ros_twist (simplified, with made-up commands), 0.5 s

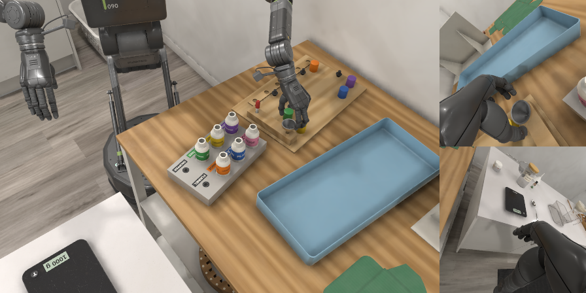R 518 -220 317, 0 0 -100, 100 0 0, 96, tips 15 -12 123, 21 106 124, 4 106 125, -13 107 122, -28 104 102. L 538 476 107, 0 0 -100, -91 -42 0, 61, tips 15 -8 125, 24 -85 125, 7 -85 125, -10 -41 66, -22 -40 59. Base. Camera 1396 43 1081, -62 14 -77, 22 98 0

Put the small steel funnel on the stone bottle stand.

right_twist: {linear: {x: 0.000, y: 0.000, z: 0.000}, angular: {x: 0.00, y: 0.00, z: 0.00}}
right_gripper: {position: 0.096}
right_thumb: {thumb_x: 0.000, thumb_y: 0.000, thumb_z: 0.000}
right_index: {index_x: 0.000, index_y: 0.000, index_z: 0.000}
right_middle: {middle_x: 0.000, middle_y: 0.000, middle_z: 0.000}
right_ring: {ring_x: 0.000, ring_y: 0.000, ring_z: 0.000}
right_little: {little_x: 0.000, little_y: 0.000, little_z: 0.000}
left_twist: {linear: {x: -0.001, y: 0.001, z: -0.038}, angular: {x: 0.00, y: 0.00, z: 0.00}}
left_gripper: {position: 0.029}
left_thumb: {thumb_x: 0.000, thumb_y: -0.025, thumb_z: 0.000}
left_index: {index_x: 0.000, index_y: 0.029, index_z: 0.000}
left_middle: {middle_x: 0.000, middle_y: 0.029, middle_z: 0.000}
left_ring: {ring_x: 0.000, ring_y: 0.000, ring_z: 0.000}
left_little: {little_x: 0.000, little_y: 0.000, little_z: 0.000}
cmd_vel: {linear: {x: 0.000, y: 0.000}, angular: {z: 0.000}}
